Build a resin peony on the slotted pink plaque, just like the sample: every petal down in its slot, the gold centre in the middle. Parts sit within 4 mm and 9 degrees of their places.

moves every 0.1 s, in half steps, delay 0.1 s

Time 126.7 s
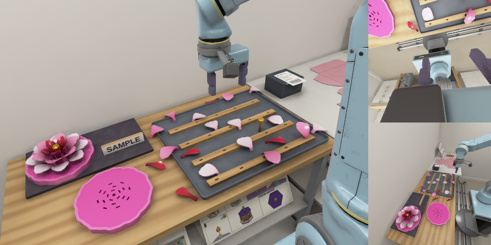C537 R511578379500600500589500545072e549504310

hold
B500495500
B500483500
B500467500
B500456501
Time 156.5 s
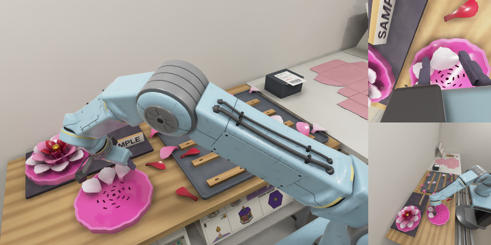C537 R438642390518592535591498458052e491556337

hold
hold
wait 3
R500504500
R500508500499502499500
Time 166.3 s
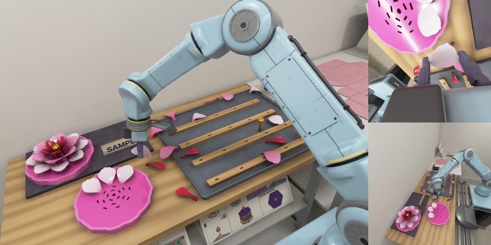C537 R455634386488598484480514597051e529542375

R426508422506470513500
R427510423508468515500
R433512429509468516500
R441514438508468515500
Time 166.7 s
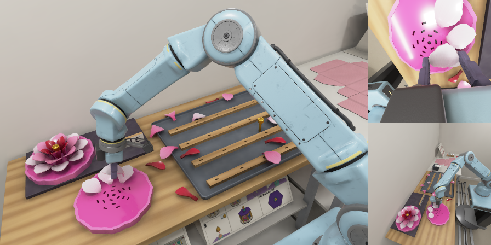C537 R438635369482597486457505590051e519545371

R450514448509468513500
R462514459509472513500
R470516467508476512500
R478520479507482507500
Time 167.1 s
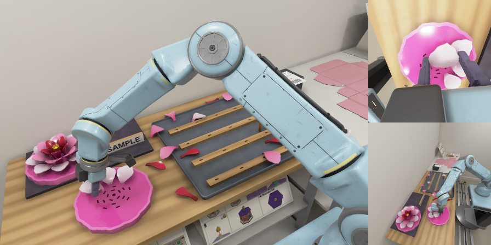C537 R428639358475596487437494578051e512549366

R482524484504488504500
R491522490
R497514497
R500506500
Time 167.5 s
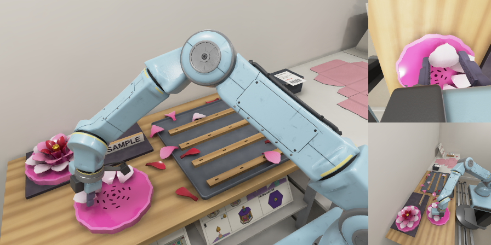C537 R425643355474596488432491573051e508552365

hold
hold
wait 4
R499504501501500499500
R496510501503500500500
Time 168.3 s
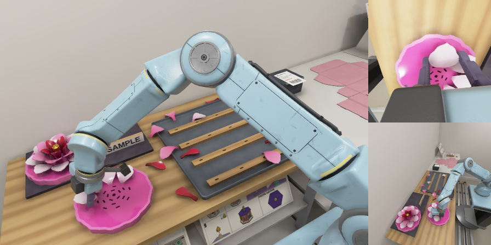C537 R425644355474596488432491573051e507553365

R497512500
R500512500
R500510500
R500512500
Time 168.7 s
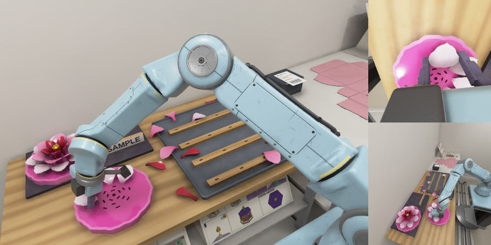C537 R425646355473596489432490573051e507554365

R500512500
R500512500
R500508500
hold
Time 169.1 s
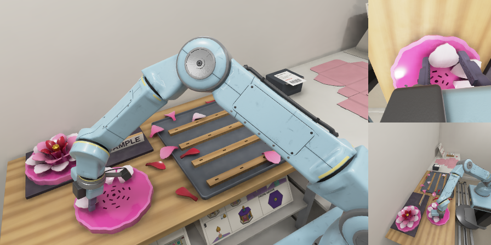C537 R425649355473596489432490573051e506555365

hold
hold
R500500500500500500514
R500500500500500500506
hold
